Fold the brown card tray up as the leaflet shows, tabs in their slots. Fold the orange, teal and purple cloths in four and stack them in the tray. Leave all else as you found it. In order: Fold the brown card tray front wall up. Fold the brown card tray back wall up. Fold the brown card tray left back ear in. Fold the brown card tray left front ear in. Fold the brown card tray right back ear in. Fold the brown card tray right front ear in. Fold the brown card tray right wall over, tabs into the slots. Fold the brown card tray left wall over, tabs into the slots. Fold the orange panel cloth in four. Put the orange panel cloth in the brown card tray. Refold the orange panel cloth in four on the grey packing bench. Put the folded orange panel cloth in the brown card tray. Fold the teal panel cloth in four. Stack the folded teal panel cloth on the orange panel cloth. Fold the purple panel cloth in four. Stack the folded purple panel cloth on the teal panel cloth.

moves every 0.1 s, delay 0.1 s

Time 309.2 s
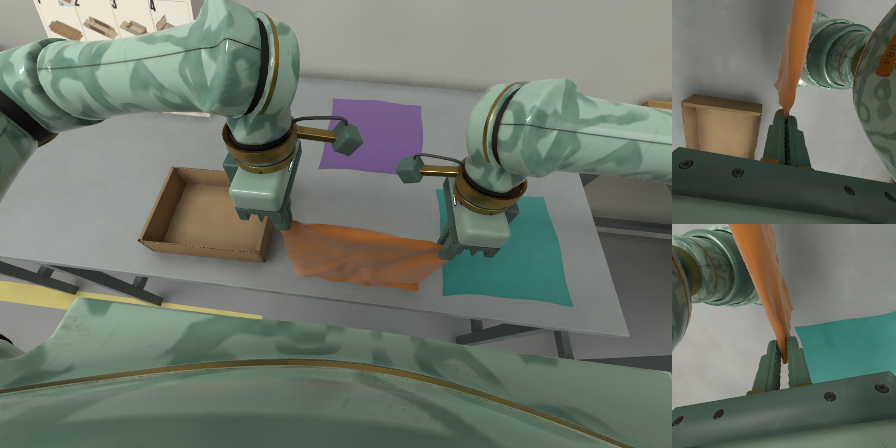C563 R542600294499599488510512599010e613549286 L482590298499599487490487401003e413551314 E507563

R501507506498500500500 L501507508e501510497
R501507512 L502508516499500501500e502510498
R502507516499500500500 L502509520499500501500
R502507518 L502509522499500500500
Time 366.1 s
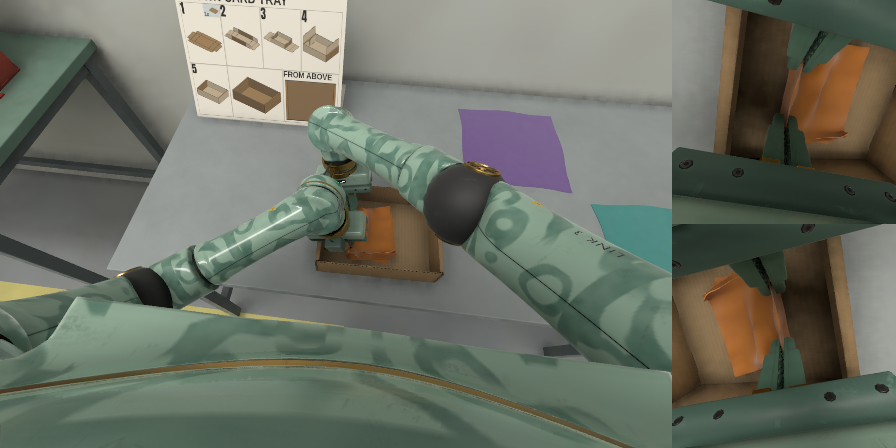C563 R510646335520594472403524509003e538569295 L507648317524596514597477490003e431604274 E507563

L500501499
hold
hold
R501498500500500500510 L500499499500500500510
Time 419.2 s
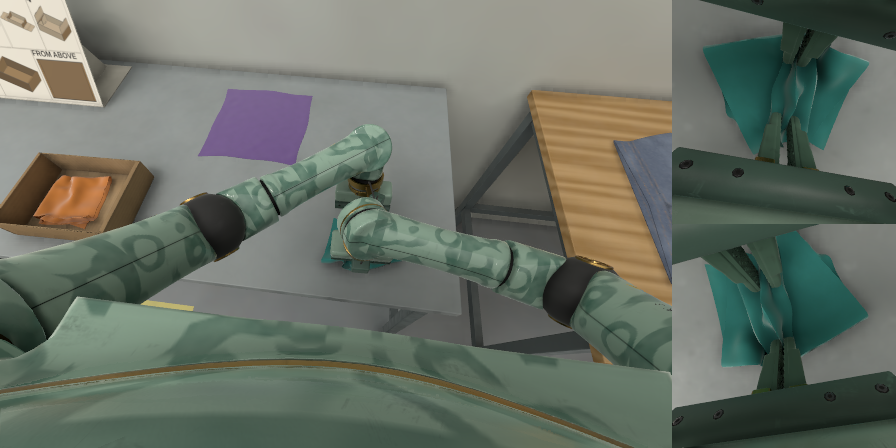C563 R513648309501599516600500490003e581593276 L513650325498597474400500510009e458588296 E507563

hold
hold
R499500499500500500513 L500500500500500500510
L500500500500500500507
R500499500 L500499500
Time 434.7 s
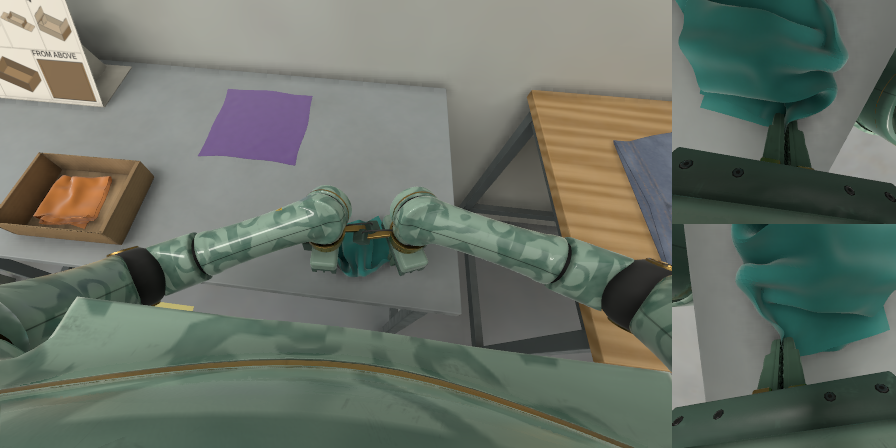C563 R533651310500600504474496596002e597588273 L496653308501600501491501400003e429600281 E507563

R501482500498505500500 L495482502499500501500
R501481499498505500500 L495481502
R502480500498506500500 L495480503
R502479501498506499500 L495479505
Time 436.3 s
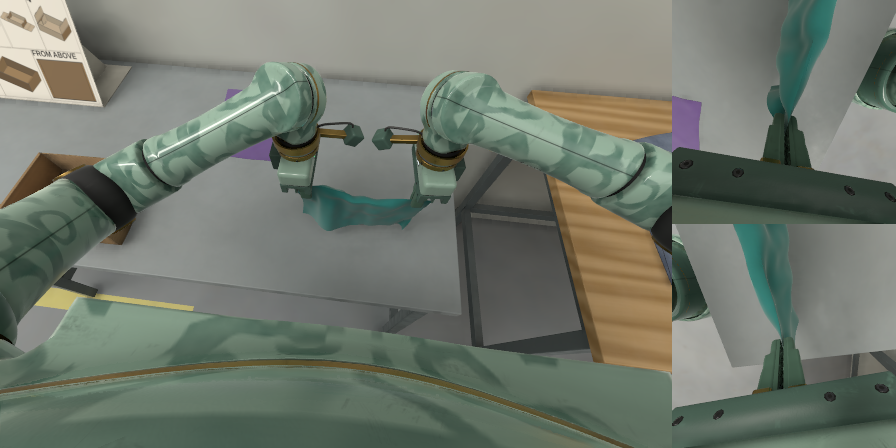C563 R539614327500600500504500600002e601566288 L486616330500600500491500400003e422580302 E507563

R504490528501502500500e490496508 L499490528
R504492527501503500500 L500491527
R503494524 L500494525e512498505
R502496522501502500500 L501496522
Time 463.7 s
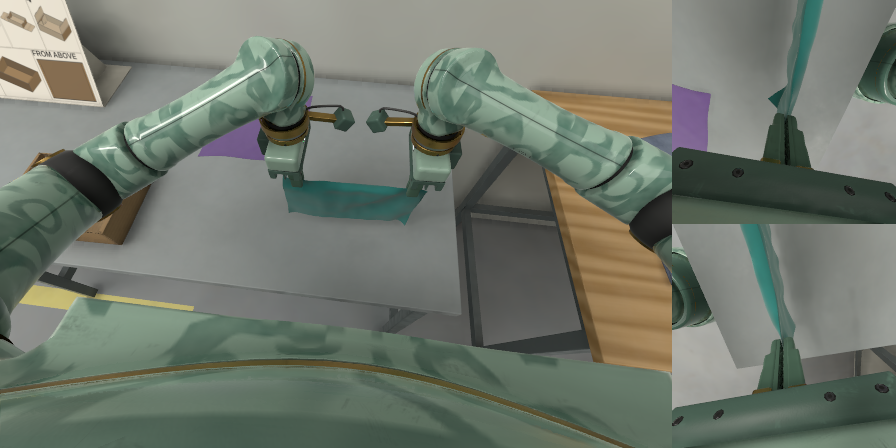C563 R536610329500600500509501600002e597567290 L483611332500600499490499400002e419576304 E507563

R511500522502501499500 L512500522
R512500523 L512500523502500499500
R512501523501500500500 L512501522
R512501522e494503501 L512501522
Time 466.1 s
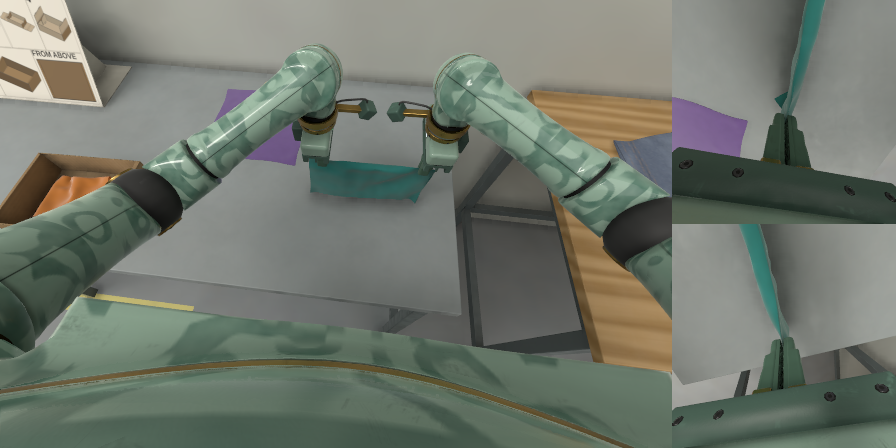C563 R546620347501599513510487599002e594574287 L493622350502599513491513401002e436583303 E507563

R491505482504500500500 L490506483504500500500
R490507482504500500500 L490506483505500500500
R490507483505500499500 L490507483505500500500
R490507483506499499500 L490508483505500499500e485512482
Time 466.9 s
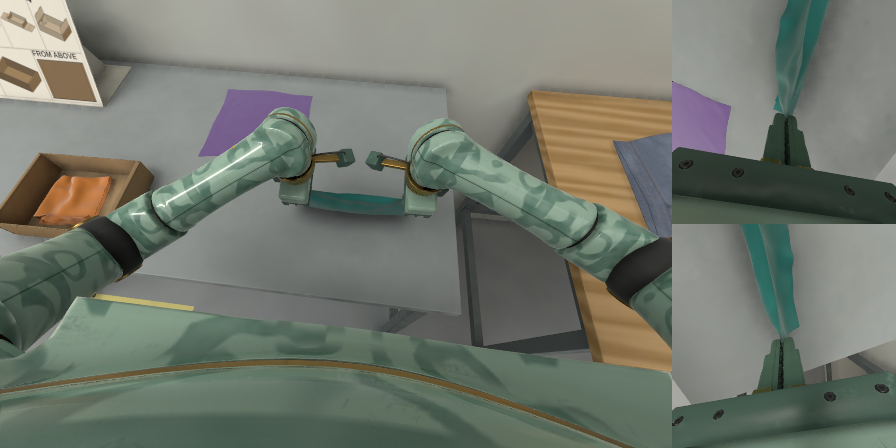C563 R537627333503596529509471595002e597583279 L484628336503596528491528405002e421592290 E507563

R488512483506500500500 L487512484506500499500
R487513483506500500500 L487514484506499499500
R487514484506500499500 L488515484506500500500
R487515484506500499500 L488516484506500500500
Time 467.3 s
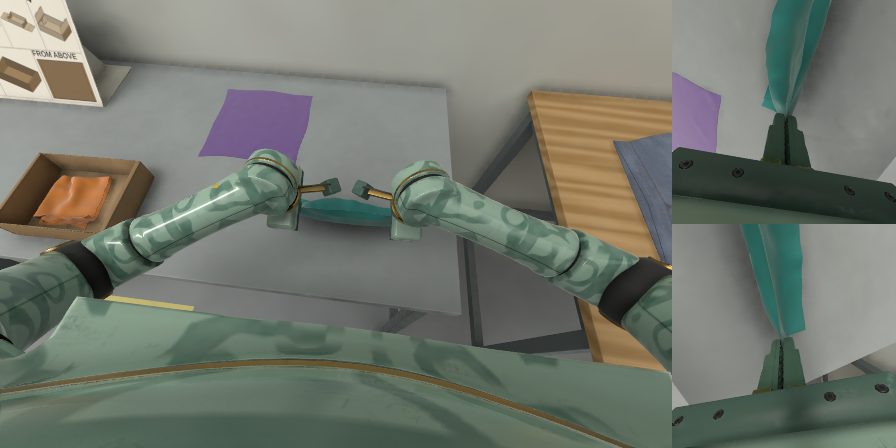C563 R532632326503593537509463592002e596588274 L479634329503593537492537408002e412595281 E507563

R488515485506500500500 L488515485506500499500
R490514486506500500500 L489514487506500499500
R491513488505500500500 L491513488505500500500
R492512489503500499500 L493512489503500500500
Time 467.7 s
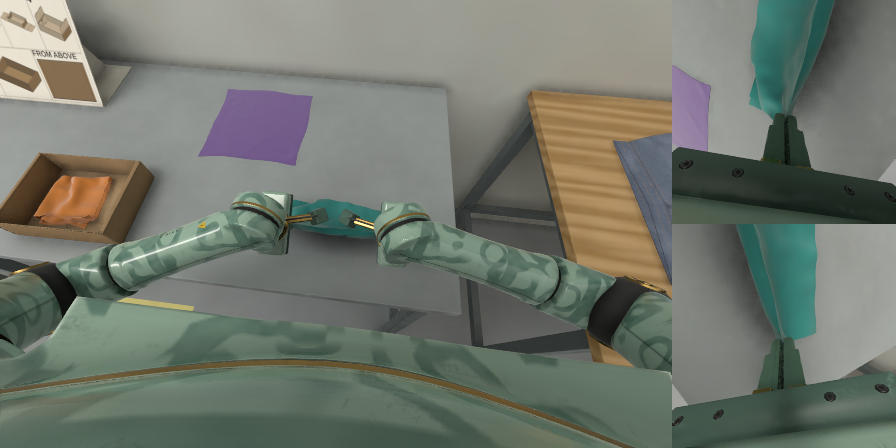C563 R527639320504589545509455589002e593593269 L474641323504589545492545411002e405595273 E507563

R493511489502500499500 L493511490502500500500
R494510490503500500500 L493510490502500499500
R494509491 L494509491503500499500
R495508491502499500500 L495509491
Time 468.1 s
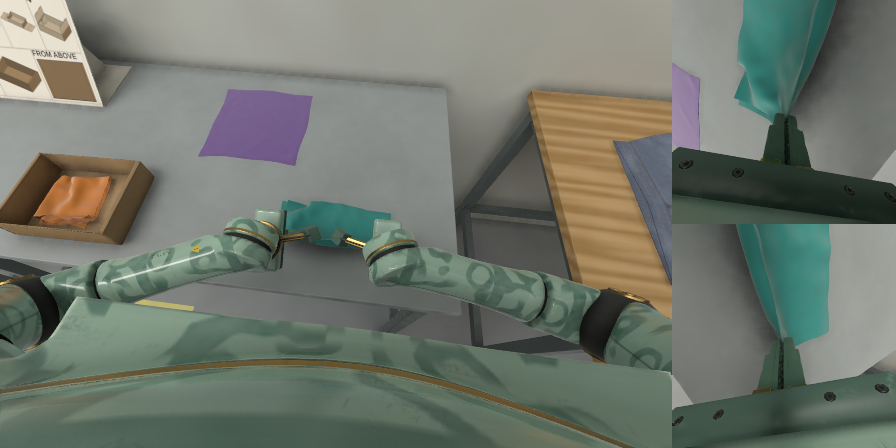C563 R524644315505587549509451587002e591596266 L471646318505587548492549413002e401594268 E507563

R496508492502499500500 L495508492502500500500
R496508493502500500500 L496508493502500500500
R497507494503500500500 L498507494503500500500
R498505495 L498505495
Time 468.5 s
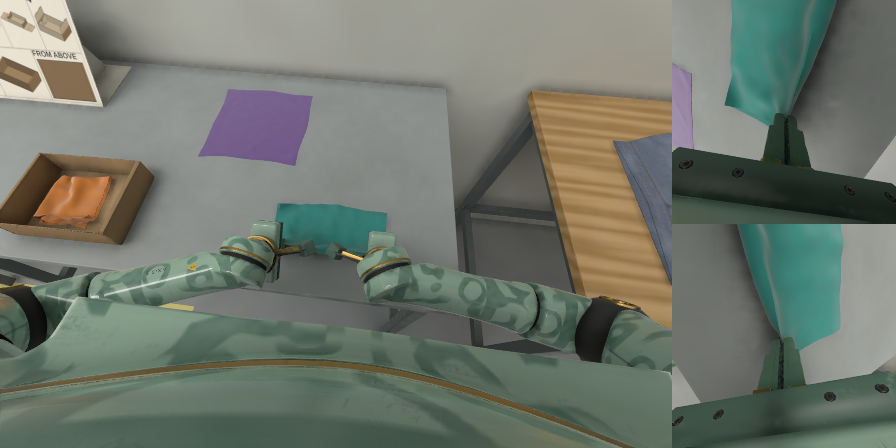C563 R522648312505586551508449585002e590597263 L469649315505586551492552415002e398594265 E507563

R499503497501500500500 L498503497501500500500
hold
L500500500
hold
R500499500500500500511 L500499500500500500511
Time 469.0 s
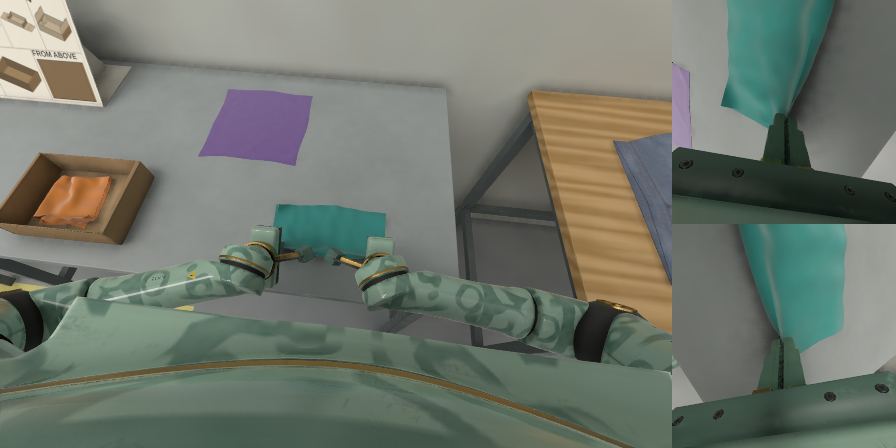C563 R522649311505585553508447585002e589598262 L468651314505585553492553415002e398594263 E507563

L500499501
R500498501500500500510 L500499502500500500515
R500498502 L501498502
R500498501
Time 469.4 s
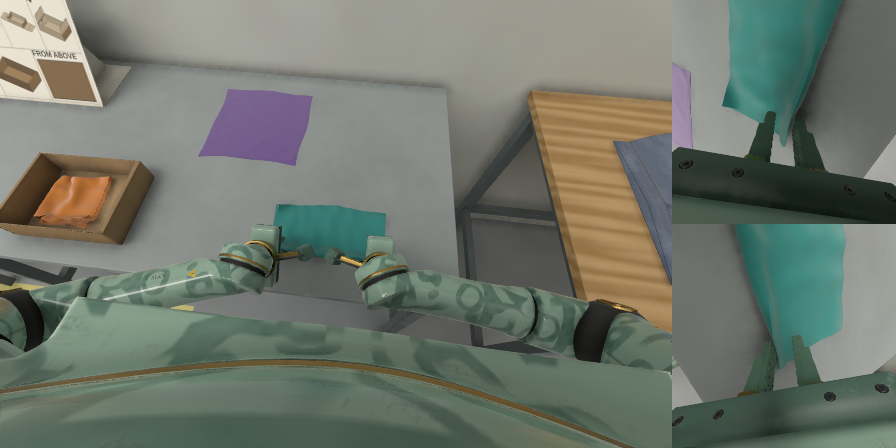C563 R522648312505585553508447585022e589598262 L468650315505585553492553415022e398594264 E507563

R500498498499500500500 L500498498499500500500
R500498495498500500500 L499499494498500500500
R499499492497500500500 L499499491497500500500
R499499490496500500500 L499499490496500501500
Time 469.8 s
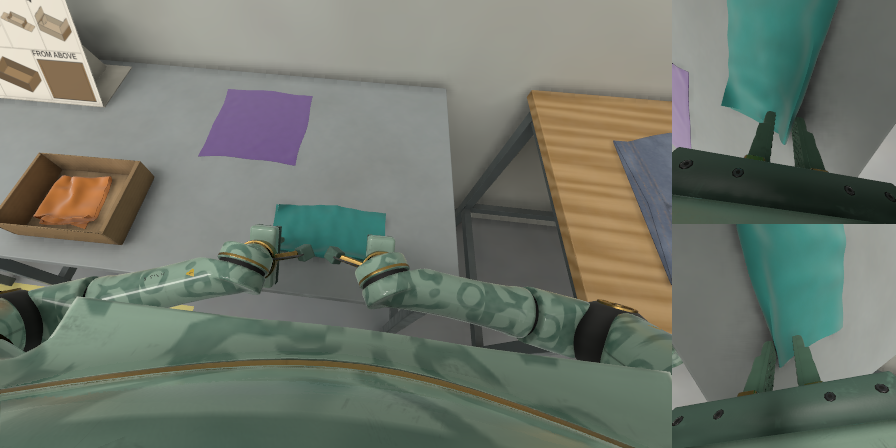C563 R522648311505586551508449586022e589598262 L468650313505586551492551414022e398594264 E507563

R499499489496500500500 L499499490495500501500
R499498489495500500500 L499498490495500501500
R499497490494500501500 L499497490495500500500
R499497492494500501503 L499497492494500500503
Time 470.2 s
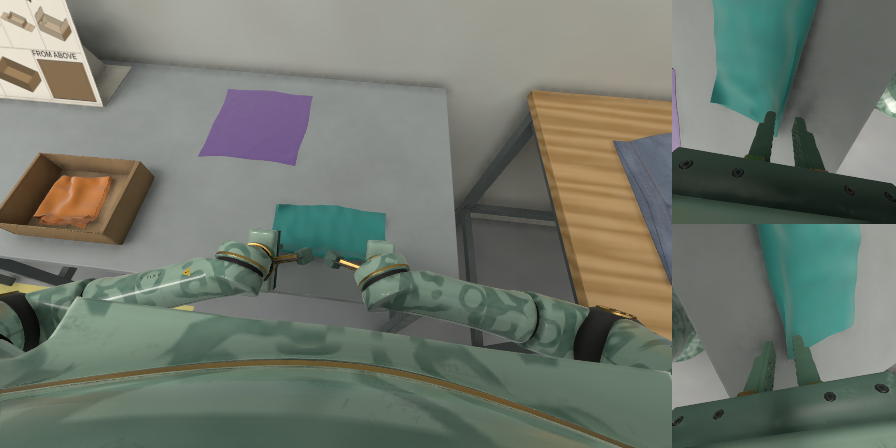C563 R521647306504589545508455589022e589599261 L468649309504589544491545411022e397594263 E507563

R500496495494501500500 L499496495493500501500
R500494498493501500504 L500494497493500501503
R500491499492500501500 L500492499493500501500
R500489500492500501500 L500489500492500501503
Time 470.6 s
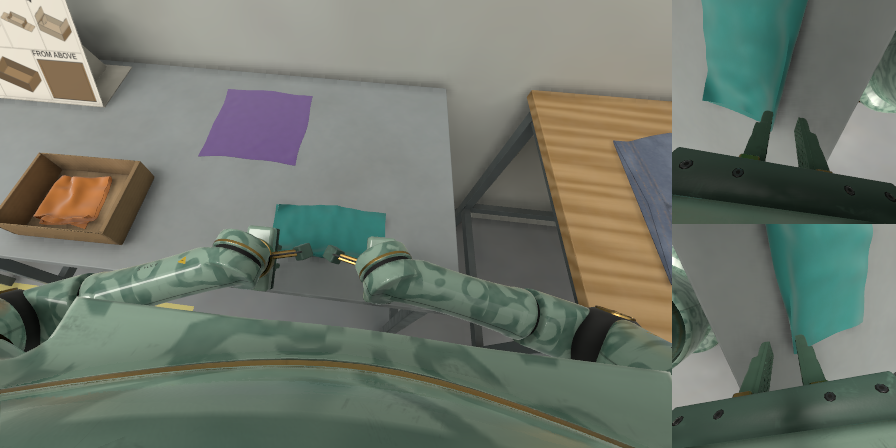C563 R521645304504594535509465593028e588599261 L468647307504594535491535407028e398594264 E507563

R500487502493500501500 L501486502492500501500
R500485503493500500500 L501486502493500501500
R500490502495500500500 L500490502496500500500
R500496501498500500503 L500496501498500500500
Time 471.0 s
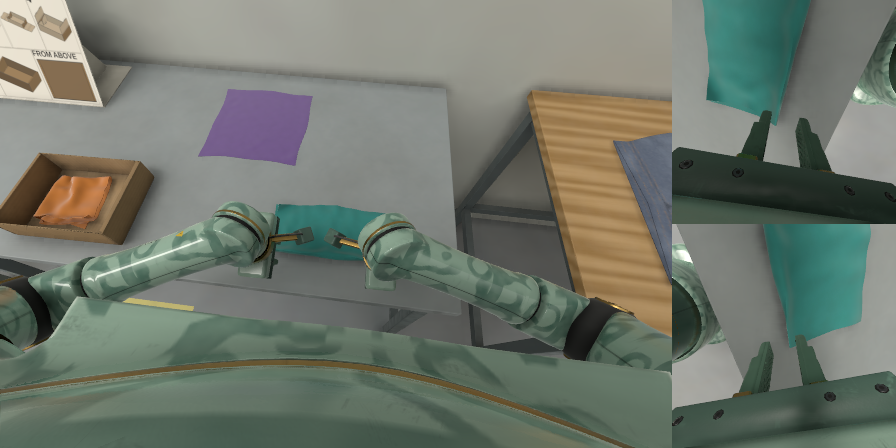C563 R521639305502597525509475596028e587599263 L468641308503597525491525404031e399594268 E507563

hold
hold
hold
hold
R500498500500506501500 L500497506498506501503
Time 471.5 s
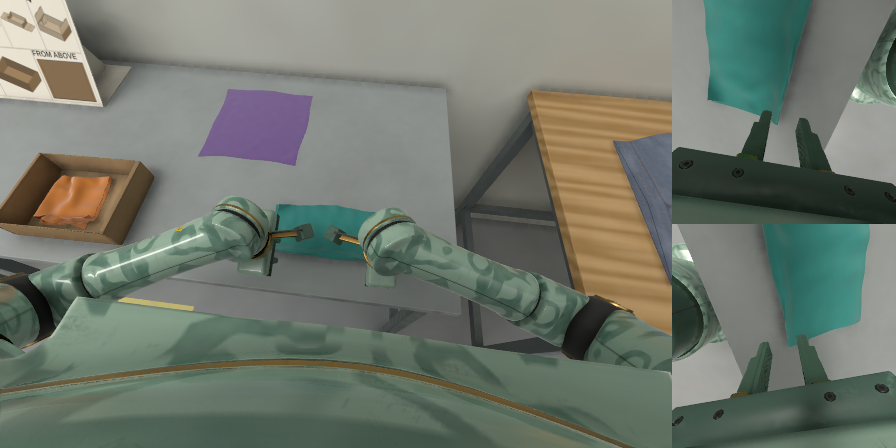C563 R521639305502597524509476597031e586598264 L468641308503597524491524403031e400594269 E507563

R500496501500511503504 L501494512496511502504
R500495501500513503500 L502493515496513503500
R499495501500513503500 L503493514496514503503
R499495501500513503500 L503493514495514503500
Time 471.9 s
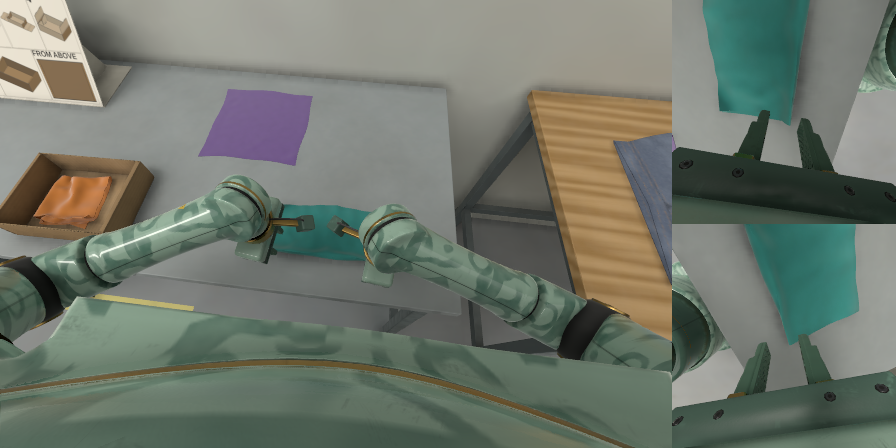C563 R521637305502597524525477594035e585599263 L469639313503598518475518405038e401592274 E507563

R499496501500514503504 L503494514495514502500
R499497502500514503500 L503495513496514502500
R499497502500513503500 L503496512496513503504
R498498501500513503500 L503497512495513503500
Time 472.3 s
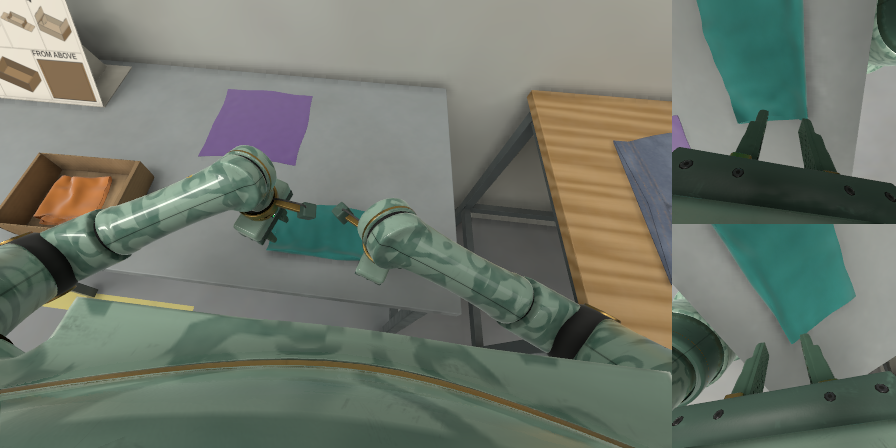C563 R521636306502597523545479587039e583601262 L470636319502599511455510412042e403589281 E507563

R498499501500513503504 L503498512495514502500
R498499502500514503500 L504499512496514501500
R497500503500515503500 L505500512496514500504
R496500503500515503500 L506500513496515500500
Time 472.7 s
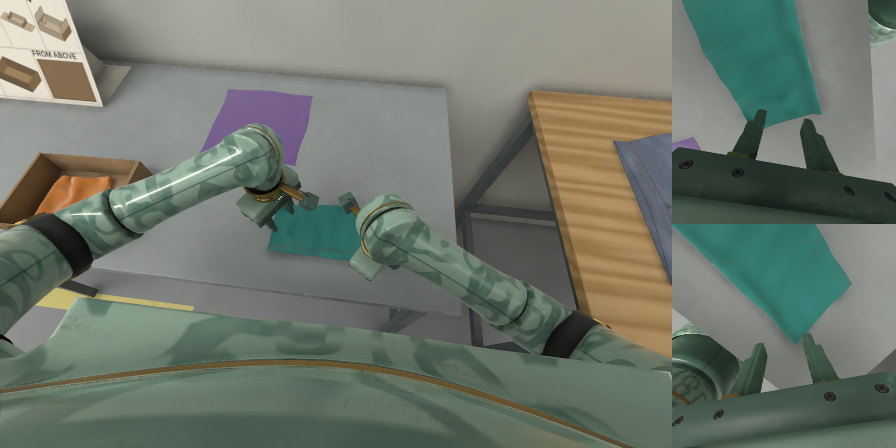C563 R520635307502598522563482575043e580602260 L471636324501600503437503423046e407587288 E507563

R495500502500514503504 L507500513496515500500
R493500503500514503500 L509501512495515499500
R492501503499515503500 L509501512495515499503
R491501503499515503500 L510501511496515500500
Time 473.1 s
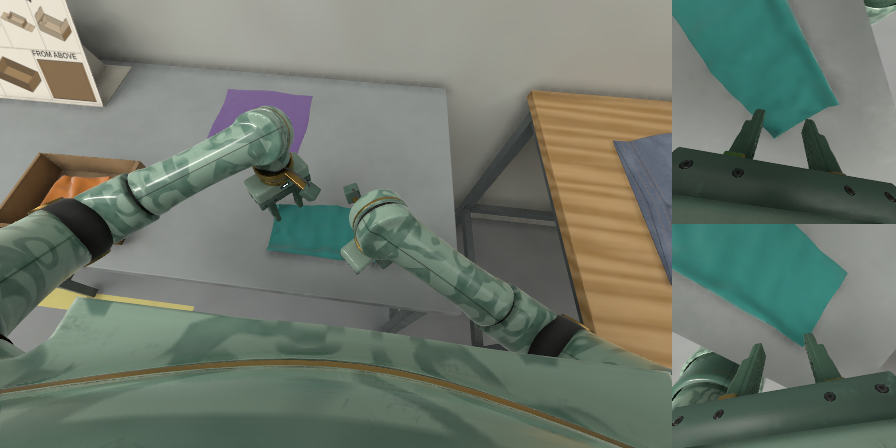C563 R517636308502598521579486559047e576604259 L475637330502600495421498439049e413586293 E507563

R491501504500515503504 L510502510496515500500
R491501504500515503500 L511502508496515499500
R490501504500515503500 L511502506496515499504
R490501504500514503500 L510502504496515500500e519501506
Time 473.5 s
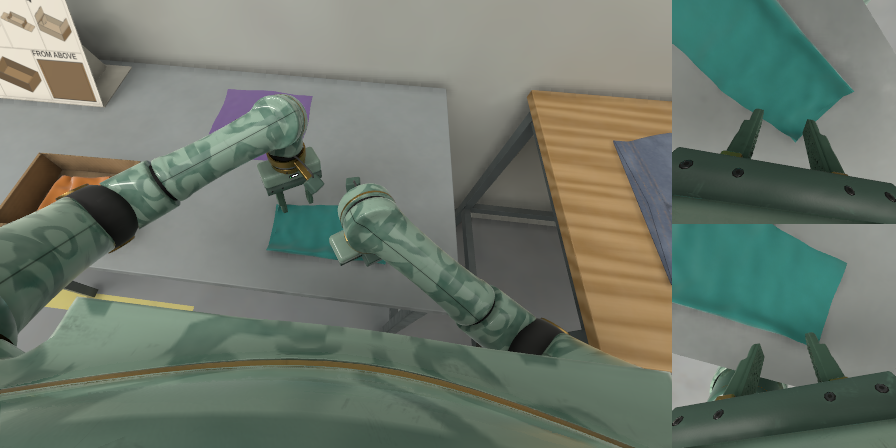C563 R513637310502598519591490539051e569605258 L479638334501599487409495459053e420585297 E507563

R490501504500514503503 L510502502496515500500
R490501504500512502500 L511503500497512499500
R490502504500510502500 L511503499498510499503
R490503505500509502500 L512504498498509498500
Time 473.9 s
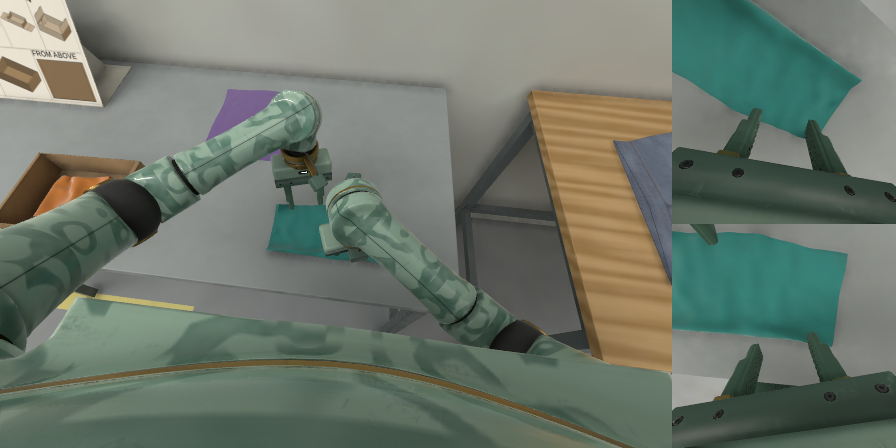C563 R509637312502598518598494521054e562606257 L484639335498598482402494479056e428585300 E507563

R489504505499509502503 L513504498498509498500
R489505505499509501500 L513505498498509499500
R488505505500509502500e491497506 L514506498498509499503
R488505505500508502500e493497506 L514507497498508498500
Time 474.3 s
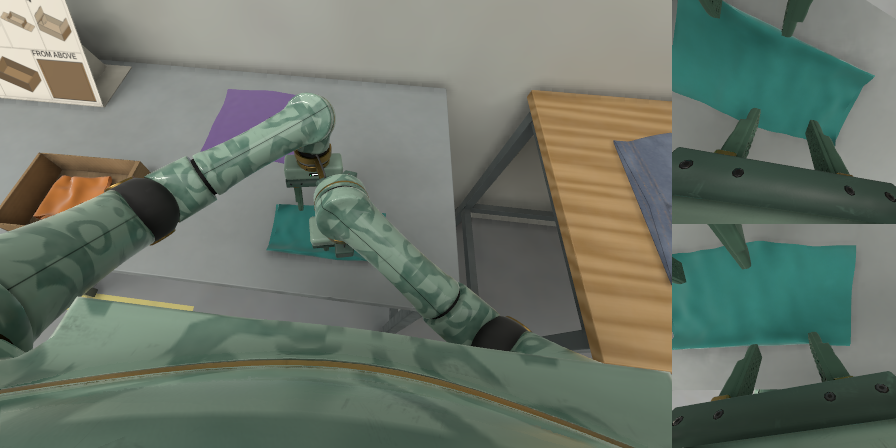C563 R504640314502599517600497507057e557605258 L489641335498598478400496493059e434585301 E507563

R487506505500508502503 L515506497498508498500
R487507505500509502500 L515507497498509499500
R488506505499508502500 L515507498498509499500
R493503503500505501500 L509504499
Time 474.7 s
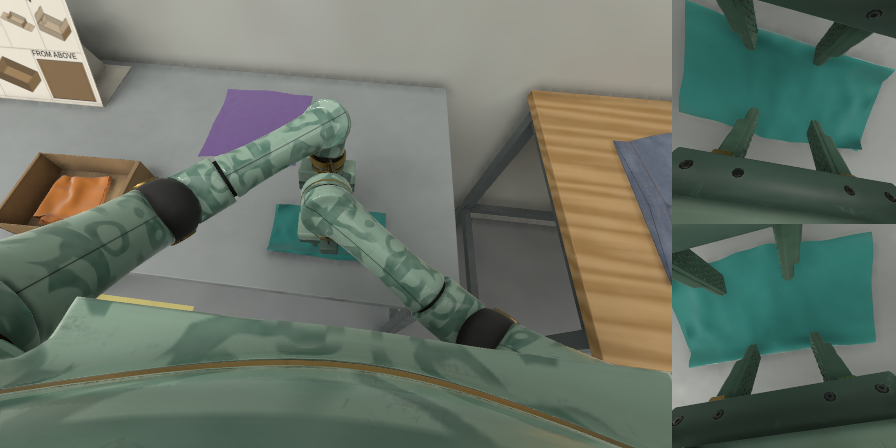C563 R498643316502599516600500494060e553604261 L496644334497597475400498507059e442586301 E507563

R497501501 L503500500500501499500
L500499499
R500499500500500500500 L500499499500500500500
hold
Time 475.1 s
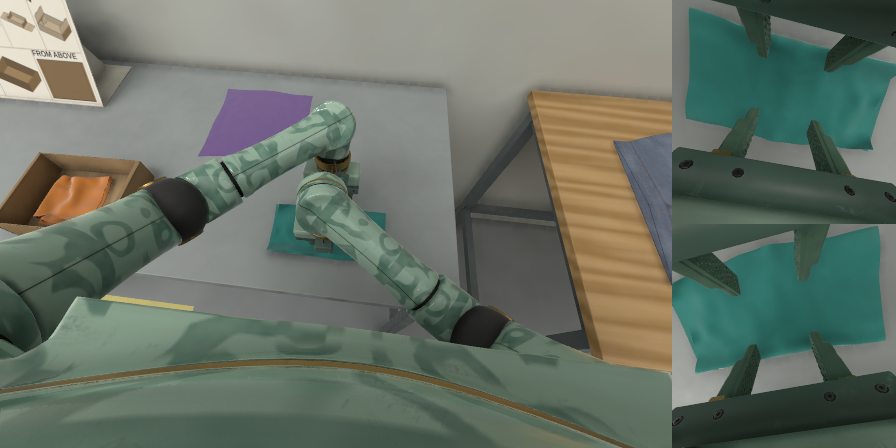C563 R497643317501599516600500491060e551603262 L497645333497597474400499509059e444585301 E507563

L500500500
R501501499 L500501500
R501505499 L500504500
R500509500 L500508500
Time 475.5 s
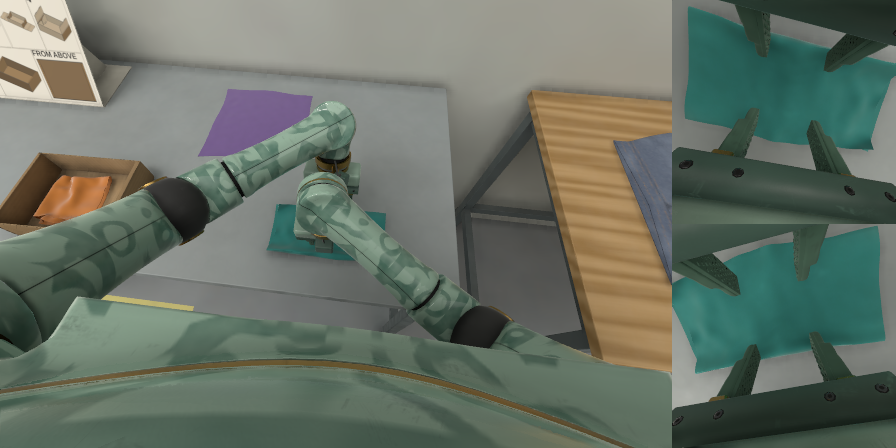C563 R497644317501599516600500491060e551603261 L497645334497597474400499510059e445585301 E507563

R500511500 L500511500
R500511500 L500511500
R500511500 L501510499
R500510500 L501510499
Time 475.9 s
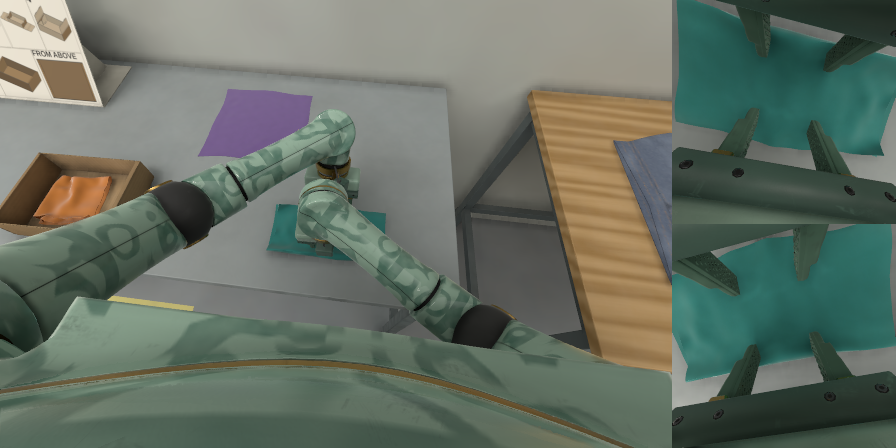C563 R497648317502599516600500491060e552603262 L497650334497597474400499509059e446586300 E507563

R501506499
L500501500
hold
R500499500
L500500500
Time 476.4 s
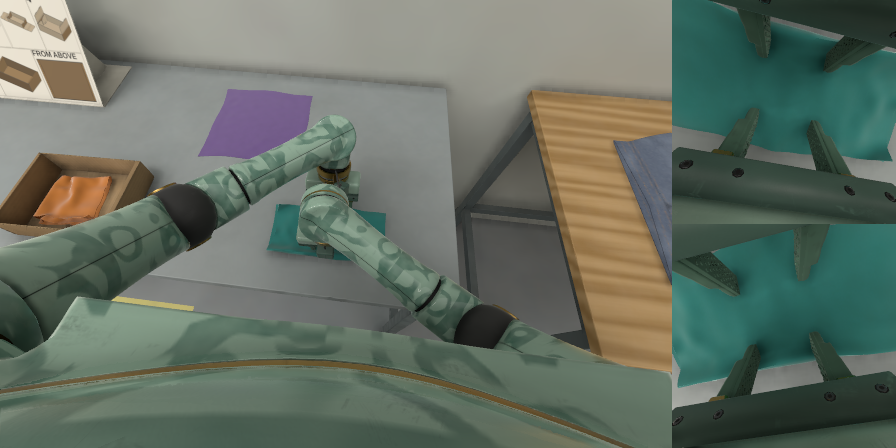C563 R497651317501599516600500491060e553603262 L498652333497597474400499510059e447587299 E507563

R500501500 L500501500
R500503500 L500503499
R500503500 L500504498
R500503500 L500504498
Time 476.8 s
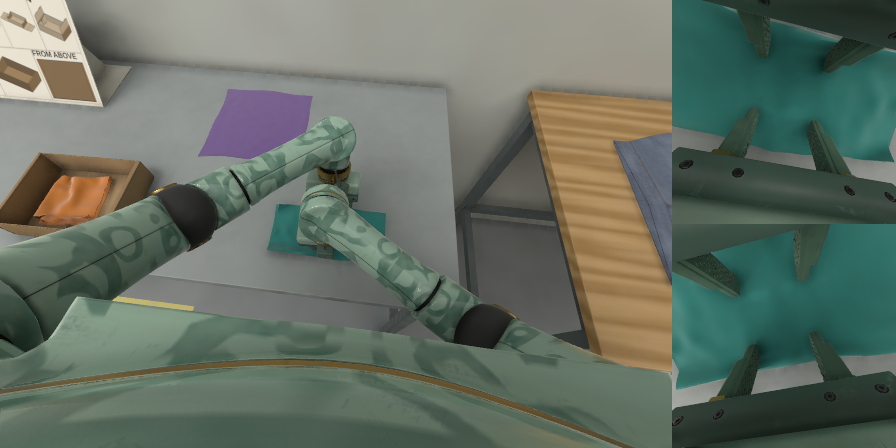C563 R497651317501599516600500491060e553603262 L498653334497597475400499510059e447587299 E507563

R500503500 L500505498
hold
L499504499
hold
L499503499
hold
R500503500
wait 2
R500503500500500500495 L500503499499500500496
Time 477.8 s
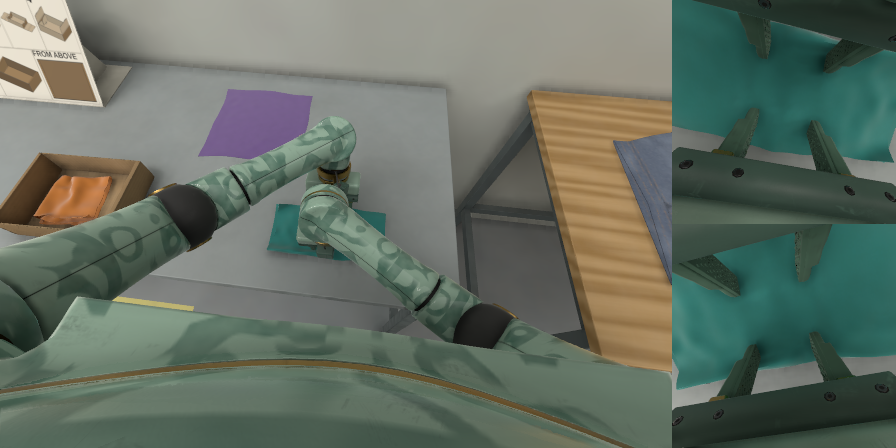C563 R497652318501599516600500491060e553603262 L498653334497597475400499510059e447587300 E507563

hold
R500503500500500500490 L499504499500500500493
hold
hold
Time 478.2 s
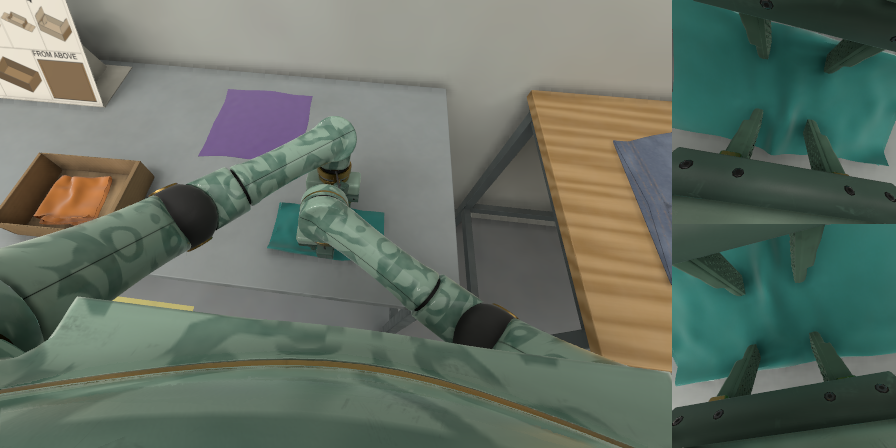C563 R497652318501599516600500491060e553603263 L498653334497597475400499510050e447587300 E507563

L499503499
R500503500500500500497
L499504499
R501503500500500500497 L499504499499500500495
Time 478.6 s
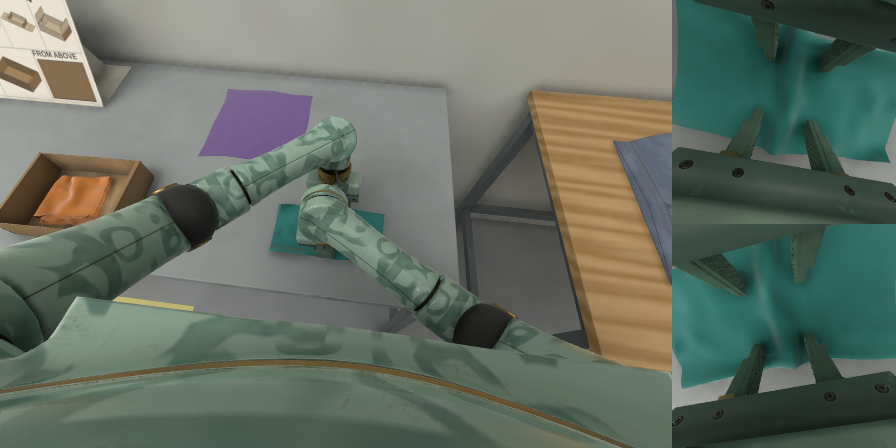C563 R497652318501599516600500491048e553603262 L498653334497597475401499510050e447587300 E507563

hold
L499504499500499500495
L499503499
hold
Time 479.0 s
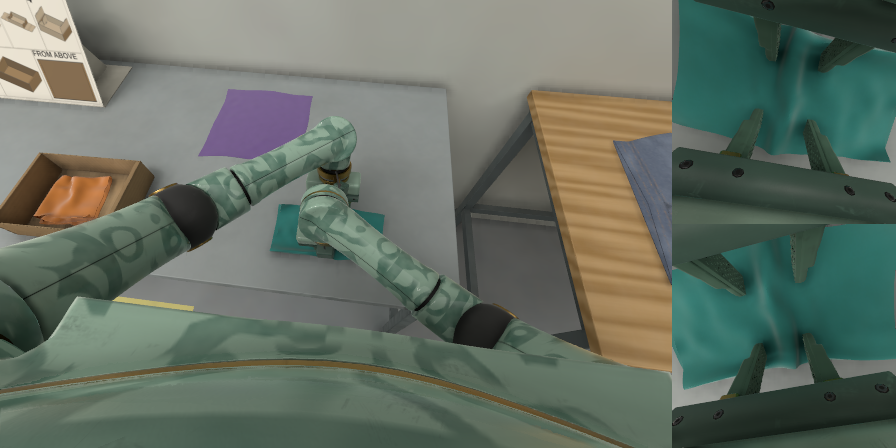C563 R497652318501599516600500490045e553603263 L498653334497597475400499509045e447587300 E507563

L499504499
R500503500500500500494 L499504499499500500494
hold
hold
L499503499500500500500
